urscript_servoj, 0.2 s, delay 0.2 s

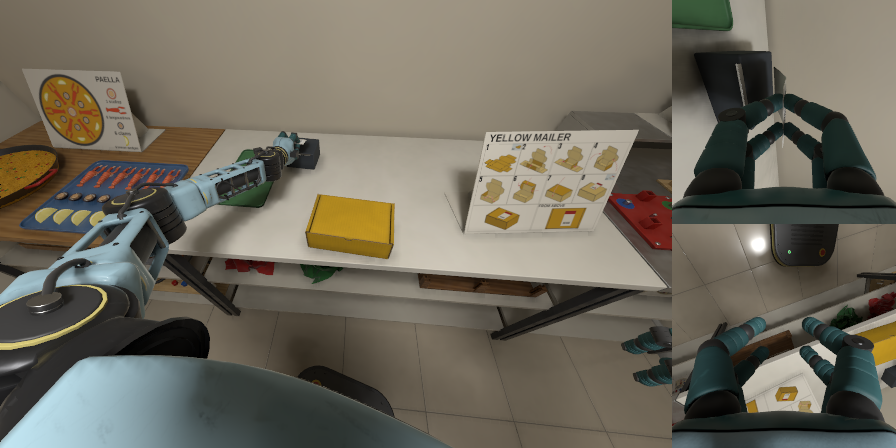R joints 110 107 -91 130 110 -101 -62, 299 -359 241, 0 24 -97, 0 97 24, 36, tips 19 -26 131, 19 26 131, -19 26 131, -19 -26 131. L joints 57 49 -70 65 -10 -26 -90, 744 422 141, 94 20 -27, 26 5 96, 0, tips 19 5 129, 19 -5 130, -19 -5 130, -19 5 130. Torso joints 691. Base. Head 20 52. Camera 124 26 585, 58 22 -78, 35 -94 0
servoj([1.9144, 1.8610, -1.5884, 2.2705, 1.9260, -1.7630, -1.0864]) # right
rq_move(172) # right
set_thumb([0.019, -0.026, 0.131]) # right
set_index([0.019, 0.026, 0.131]) # right
set_middle([-0.019, 0.026, 0.131]) # right
set_ring([-0.019, -0.026, 0.131]) # right
servoj([1.0025, 0.8586, -1.2280, 1.1414, -0.1736, -0.4453, -1.5717]) # left
rq_move(255) # left
set_thumb([0.019, 0.005, 0.129]) # left
set_index([0.019, -0.005, 0.130]) # left
set_middle([-0.019, -0.005, 0.130]) # left
set_ring([-0.019, 0.005, 0.130]) # left
set_torso([0.691])
set_base([0.000, 0.000, 0.0000])
set_head([0.3562, 0.8999])

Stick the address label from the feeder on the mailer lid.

rq_move(171) # right
servoj([1.3359, 0.9409, -1.4930, 1.2245, 0.6042, -0.5633, -2.1058]) # left
set_thumb([0.019, -0.013, 0.118]) # left
set_index([0.019, 0.023, 0.110]) # left
set_middle([-0.019, 0.024, 0.109]) # left
set_ring([-0.019, -0.026, 0.108]) # left
set_base([0.000, 0.000, 0.0001])
